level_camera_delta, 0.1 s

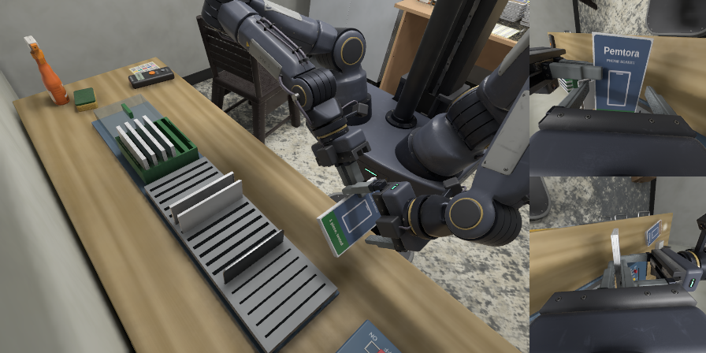R 198 484 417, 44 71 -54, 45 -70 -56, 10. L 200 502 369, -45 71 54, 46 70 -55, 103. Base. Camera 1449, 1 73 68, 100 -2 0

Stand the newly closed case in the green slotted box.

R485506512500497502497 L507489491 B500500500
